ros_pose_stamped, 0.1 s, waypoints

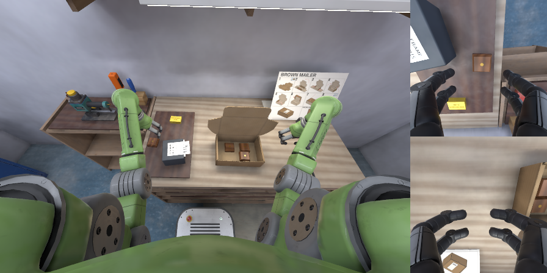R 471 -416 124, 4 0 -100, 0 100 0, 37, tips 18 -26 130, 18 26 130, -18 26 131, -18 -26 131. L 517 314 120, 10 -2 -99, 11 99 -1, 88, tips 19 52 146, 18 -52 147, -18 -52 147, -18 52 147. Base. Head 0 57. Camera 103 30 728, 54 -2 -84, 0 -100 2
right_pose: {position: {x: 0.4713, y: -0.4164, z: 0.1239}, orientation: {x: 0.000, y: 1.000, z: 0.000, w: 0.021}}
right_gripper: {position: 0.0368}
right_thumb: {thumb_x: 0.0180, thumb_y: -0.0263, thumb_z: 0.1302}
right_index: {index_x: 0.0184, index_y: 0.0265, index_z: 0.1304}
right_middle: {middle_x: -0.0184, middle_y: 0.0256, middle_z: 0.1305}
right_ring: {ring_x: -0.0184, ring_y: -0.0256, ring_z: 0.1305}
left_pose: {position: {x: 0.5168, y: 0.3143, z: 0.1202}, orientation: {x: 0.054, y: 0.997, z: -0.006, w: 0.051}}
left_gripper: {position: 0.0880}
left_thumb: {thumb_x: 0.0187, thumb_y: 0.0521, thumb_z: 0.1465}
left_index: {index_x: 0.0184, index_y: -0.0519, index_z: 0.1466}
left_middle: {middle_x: -0.0184, middle_y: -0.0521, middle_z: 0.1466}
left_ring: {ring_x: -0.0184, ring_y: 0.0520, ring_z: 0.1467}
base: {forward: 0.0000, left: 0.0000, turn_left: 0.000}
head: {pan: 0.002, tilt: 0.995}

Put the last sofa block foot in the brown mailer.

right_pose: {position: {x: 0.4712, y: -0.4170, z: 0.1242}, orientation: {x: 0.001, y: 1.000, z: 0.000, w: 0.023}}
right_gripper: {position: 0.0367}
right_index: {index_x: 0.0184, index_y: 0.0275, index_z: 0.1302}
right_middle: {middle_x: -0.0184, middle_y: 0.0255, middle_z: 0.1296}
right_ring: {ring_x: -0.0184, ring_y: -0.0251, ring_z: 0.1300}
left_pose: {position: {x: 0.5172, y: 0.3187, z: 0.1043}, orientation: {x: 0.057, y: 0.997, z: -0.002, w: 0.054}}
left_gripper: {position: 0.0885}
left_thumb: {thumb_x: 0.0187, thumb_y: 0.0512, thumb_z: 0.1465}
left_index: {index_x: 0.0184, index_y: -0.0531, index_z: 0.1465}
left_middle: {middle_x: -0.0184, middle_y: -0.0524, middle_z: 0.1465}
left_ring: {ring_x: -0.0184, ring_y: 0.0523, ring_z: 0.1467}
base: {forward: 0.0003, left: -0.0002, turn_left: -0.001}
head: {pan: 0.001, tilt: 0.993}
